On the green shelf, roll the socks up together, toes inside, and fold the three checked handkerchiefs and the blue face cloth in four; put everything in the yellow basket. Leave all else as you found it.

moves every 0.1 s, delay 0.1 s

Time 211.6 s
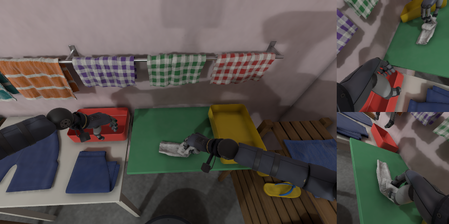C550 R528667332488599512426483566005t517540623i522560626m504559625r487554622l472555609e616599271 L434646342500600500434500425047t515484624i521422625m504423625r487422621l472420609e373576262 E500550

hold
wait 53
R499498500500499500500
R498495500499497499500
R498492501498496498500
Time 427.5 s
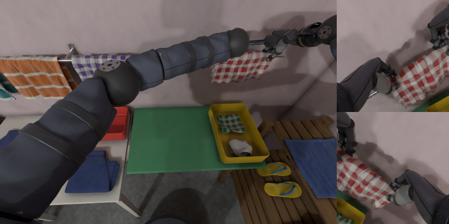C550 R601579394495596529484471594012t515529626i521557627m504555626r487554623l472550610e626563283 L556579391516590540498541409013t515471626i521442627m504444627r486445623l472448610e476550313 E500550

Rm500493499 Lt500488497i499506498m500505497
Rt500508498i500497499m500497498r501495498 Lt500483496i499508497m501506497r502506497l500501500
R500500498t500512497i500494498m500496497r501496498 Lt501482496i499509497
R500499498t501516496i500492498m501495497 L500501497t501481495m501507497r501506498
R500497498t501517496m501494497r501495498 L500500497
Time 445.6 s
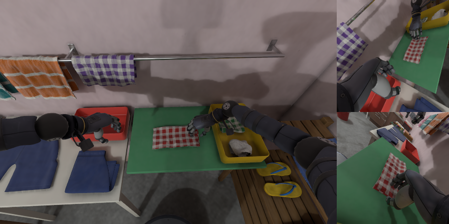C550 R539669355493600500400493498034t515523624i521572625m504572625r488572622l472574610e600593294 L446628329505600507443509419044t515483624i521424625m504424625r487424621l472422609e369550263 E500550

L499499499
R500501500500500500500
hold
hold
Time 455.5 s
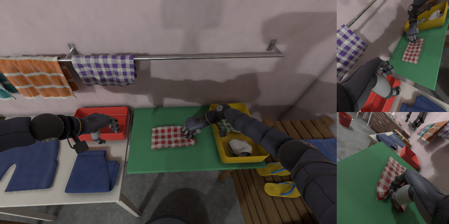C550 R529672355483599499402483495000t516544620i520557624m504559624r488558622l473559609e592599295 L445627327505600507441509420044t515483624i521424625m504424625r487424621l472422609e368550261 E500550

R498503499499500503500t502509497r500498500
R498503499500500502500r500498500
R499503500500500501500l500499500
Rt501510496i499491497m500496499l500499500
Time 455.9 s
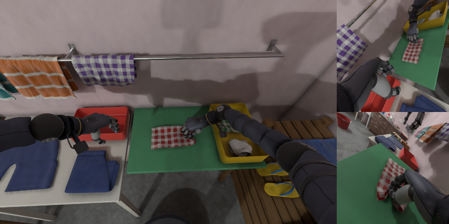C550 R528672355480598499402480495000t516544621i521557624m504559624r488555622l472557609e591600294 L445627327505600507441509420044t515483624i521424625m504424625r487424621l472422609e368550261 E500550

Rr500499500
Ri499490497l500499500
Rm501496499r500499500
Rr500499500l500499500
Rt502511496i500490496m501495498
Rr500499500l500499500
Ri500489496
Rm500495498r500499500
hold
R499501499
R497498499500499499500
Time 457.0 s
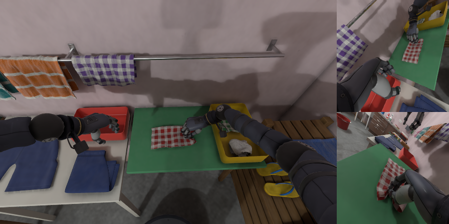C550 R528672355479598499402479495000t516544621i522557625m504558625r488553622l472555609e591600294 L445627327505600507441509420044t515483624i521424625m504424625r487424621l472422609e368550261 E500550

R495493499500499498500t501512495l500499500
R494487499500500497500r500499500
R493485500501500497500
R491485499501500497500m500497499
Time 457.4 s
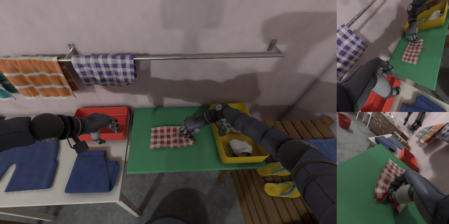C550 R527669354482598498402482494000t516545621i522556625m504555624r488553622l472554609e593598294 L445627327505600507441509420044t515483624i521424625m504424625r487424621l472422609e368549261 E500550

R489487499501500496500
R488489500501500494500
R486491499501500493500i499489496
R484491499501500493500m500497499
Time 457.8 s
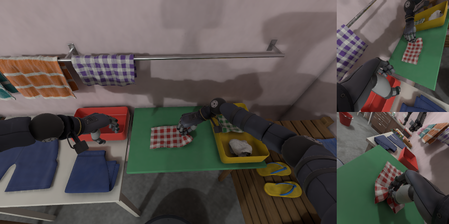C550 R522663354489599500401489494000t516545621i522556625m504555624r488552622l472554609e593595297 L445627327505600507441509420044t515483624i521424625m504424625r487424621l472422609e368549261 E500550

R484492499502500493500
R484493499502500493500r500499500l500499500
R484494498501500493500t501511496m500497499e490490511
R484495499501500493500e489490512
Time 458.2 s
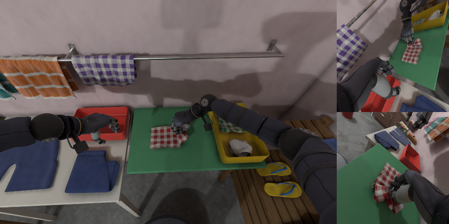C550 R516660353500600503400500494000t516545621i522555625m504555624r488552622l472554609e591592300 L445627327505600507441509420044t515483624i521424625m504424625r487424621l472422609e368549261 E500550

R483498499501500493500
R483501499501500492500t502512495i498489496m500496498r500499500
R482502499501501492500
R482503499501501492500l500499500
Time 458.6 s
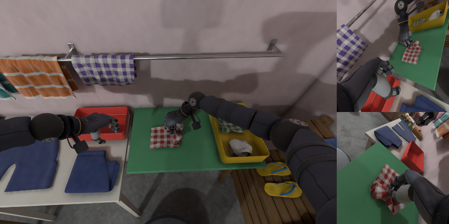C550 R509658353511599504401512494000t515546621i522556625m504555624r488551622l472553609e584588305 L445626327505600507441509420044t515483624i521424625m504424625r487424621l472422609e368549261 E500550

R483504499502500492500i499488496
R483505499502500492500
R484506499501500493500
R485507499500500493500
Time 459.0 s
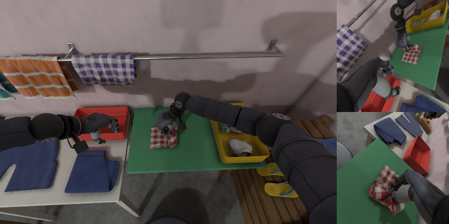C550 R501660353524597506403524495000t515546621i521555626m504555624r488550622l472552609e574587309 L445626327505600507441509420044t515483624i521424625m504424625r487424621l472422609e368549261 E500550

R485508499500500494500t502512495m501495498r500499500
R486509499501501494500
R487511499501500494500
R486511499500500495500i499489495l501499500
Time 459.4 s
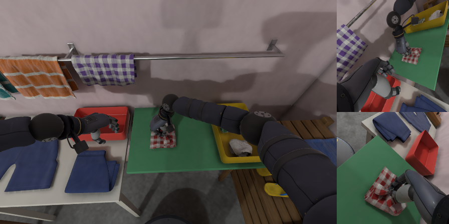C550 R495664352533594507406534496000t515546621i521554625m504554624r488550622l472552609e564587310 L445626327505600507441509420044t515483624i521424625m504424625r487424621l472422609e368549261 E500550

R488510499500500496500t502513494m500495498
R492507499501500497500
R496503499501500498500
R499501500
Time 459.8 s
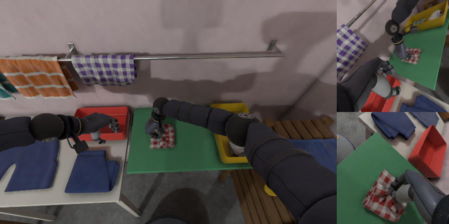C550 R490668352540592507408540496000t515546621i520553625m504554625r488549622l473551609e554588309 L445627327505600507441509420044t515483624i521424625m504424625r487424621l472422609e369549261 E500550

Ri500489496
hold
hold
R499499500500500501500
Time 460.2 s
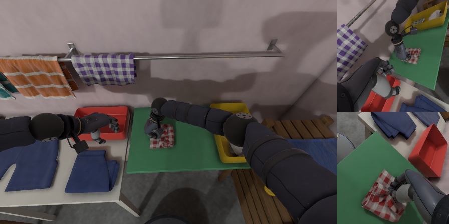C550 R490668352540591507409541496000t515546621i521553625m504554625r488549622l473551609e553588309 L445626327505600507441509420044t515483624i521424625m504424625r487424621l472422609e368549261 E500550

R497499500500500503500t502509496i499492496m501497498r500501500l499501500
R495499499500500505500t501500500i500498499m501500500r500505500l499505500
R494498499500500506500t500490503i500504500m500504501r500510500l499509500
R494497500499500506500t500486503i500507500m500507501r500508500l500511500
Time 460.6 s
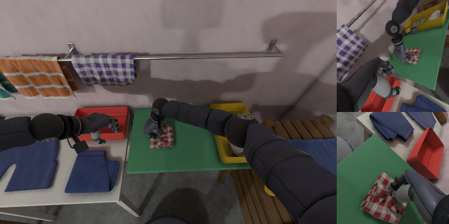C550 R488668352535593507407536496000t515546622i521554625m504555625r488552622l472554609e554589309 L445626327505600507441509420044t515483624i521424625m504424625r487424621l472422609e368549261 E500550

R495498500499500506500i500505500m500505500r500506500l501506500
R495498500500500506500t500490501i500507500m500506500r500507500l500507500e504500500
R495498499500500505500t500496500i500503500m500503500r500505500l500504500
R495498499500500505500t500495500i500506500m500506500r500507500l500506500
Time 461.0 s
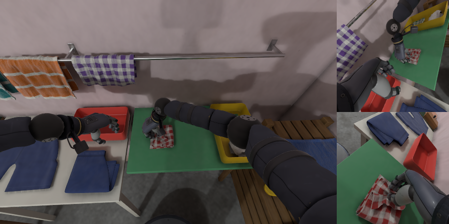C550 R485667352527596507404527496016t515531625i521561625m504562625r488562622l472564609e556590309 L445627327505600507441509420044t515483624i521424625m504424625r487424621l472422609e368550261 E500550

R495499499500500506500i500504500m500503500r500503500
R496498500500499506500t500494500i500506500m500506500r500506500l500506500
R497498500499499505500t500496500m500503500r500503500l500503500
R497498500499500505500t500494500i500506500m500506500r500506500l500506500
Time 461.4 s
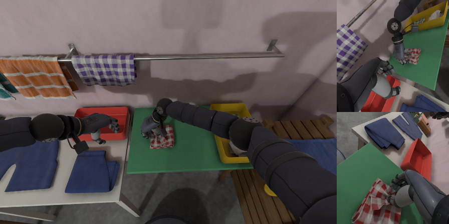C550 R483667352519598506402519495026t515526624i521567625m504568625r488568622l472570609e558591308 L445627327505600507441509420044t515483624i521424625m504424625r487424621l472422609e368550261 E500550

R496498500500500505500t500497500i500503500m500503500r500503500l500503500
R495497499500500505500t500495500i500505500m500505500r500505500l500506500
R495496499500500506500l500503500
R495494500499500507500t500495500i500505500m500505500r500505500l500505500
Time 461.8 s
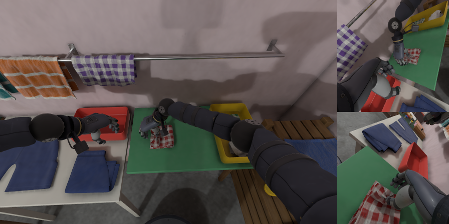C550 R481666351511599506401511495037t515521624i521573625m504573625r488573622l472576609e559592307 L445627327505600507441509420044t515483624i521424625m504424625r487424621l472422609e368550261 E500550

R495492500498500507500m500503500
R496491500498499506500t500496500i500504500m500504500r500504500l500504500
R497489500499499505500
R499488500499500504500
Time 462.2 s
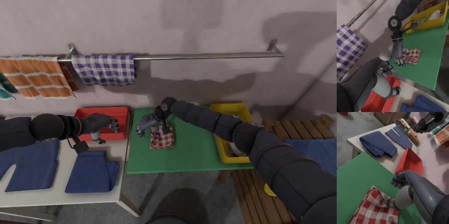C550 R478662351501600503400501494046t515517624i521578625m504578625r488578622l472580610e561594306 L445627327505600507441509420044t515483624i521424625m504424625r487424621l472422609e368550261 E500550

R501488500499500503500
R503488500499500502500
R504488500499500502500
R505489500499500502500
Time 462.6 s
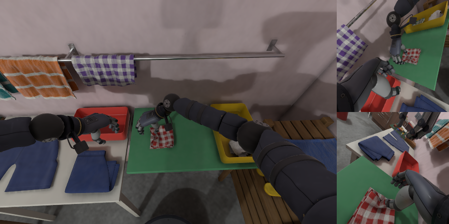C550 R479657351497600502400497494048t515516624i521578625m504579625r488579622l472581610e564593307 L445627327505600507441509420044t515483624i521424625m504424625r487424621l472422609e368550261 E500550

R507491500499500502500i500499500m500499500
R509492500499500502500
R510493500499500502500
R511495501499500502500e512497500
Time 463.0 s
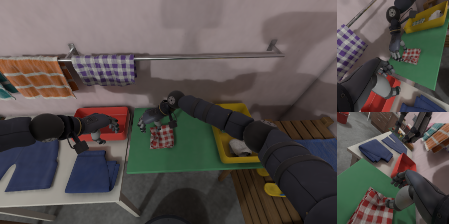C550 R482652351494600501400494494047t515516624i521578625m504578625r488579622l472581610e568592307 L445627327505600507441509420044t515483624i521424625m504424625r487424621l472422609e368550261 E500550

R512496501499500502500t500502500r500499500l500499500
R513495501t500501500
R512495500500500502500
R510496500
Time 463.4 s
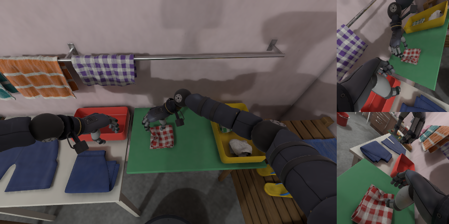C550 R487650352491600500401491494046t515516624i521578625m504578625r488578622l472580610e574591306 L445627327505600507441509420044t515483624i521424625m504424625r487424621l472422609e368549261 E500550

R507498500499500501500
hold
hold
hold
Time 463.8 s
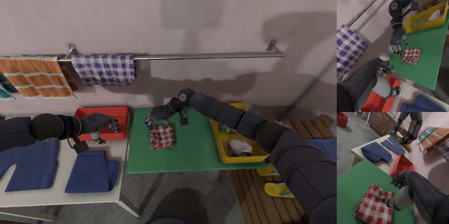C550 R489649352489599499401489494046t515516624i521578625m504578625r488578622l472580610e577592306 L445627327505600507441509420044t515483624i521424625m504424625r487424621l472422609e368549261 E500550

R505502501t500503500i500499500m500499500r500499500l500499500
R512504501t501508499i500496500m500498500r500497500l500497500
R518508502t500502500i500499500m500499500
R522510503500500501500t500506499i500496500m500497500r500496500l501496500
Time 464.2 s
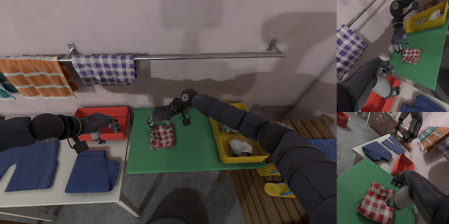C550 R493651352490599499401489494040t515521624i521575625m504576625r488576622l472578610e578592305 L445627327505600507441509420044t515483624i521424625m504424625r487424621l472422609e368549261 E500550

R523512503t500500501m500497500l501498500
R521514502500500501500t500504500m500499500l500498500
R517517502t501511498i500494499m500497499
R513521501t500499500i500499500m500498500
